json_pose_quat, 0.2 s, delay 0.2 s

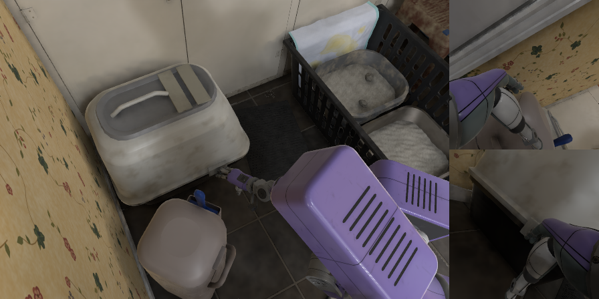R 591 -401 149, 36 -13 -93, 88 -30 38, 96, tips 15 -13 123, 21 106 124, 4 105 125, -10 100 123. L 467 114 518, 52 -85 9, -85 -51 11, 96, tips 15 12 123, 21 -106 124, 4 -106 125, -13 -107 122. Camera 429 182 1493, 15 -48 -87, -95 -31 1
{"right": {"position": [0.591, -0.401, 0.149], "rotation": [0.159, 0.798, 0.571, 0.109], "gripper": 0.096, "thumb": [0.015, -0.013, 0.123], "index": [0.021, 0.106, 0.124], "middle": [0.004, 0.105, 0.125], "ring": [-0.010, 0.100, 0.123]}, "left": {"position": [0.467, 0.114, 0.518], "rotation": [0.398, 0.606, -0.297, 0.622], "gripper": 0.096, "thumb": [0.015, 0.012, 0.123], "index": [0.021, -0.106, 0.124], "middle": [0.004, -0.106, 0.125], "ring": [-0.013, -0.107, 0.122]}}

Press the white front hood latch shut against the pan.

{"right": {"position": [0.552, -0.389, 0.171], "rotation": [0.155, 0.800, 0.569, 0.109], "thumb": [0.015, -0.012, 0.123], "middle": [0.004, 0.107, 0.126], "ring": [-0.016, 0.115, 0.119]}}
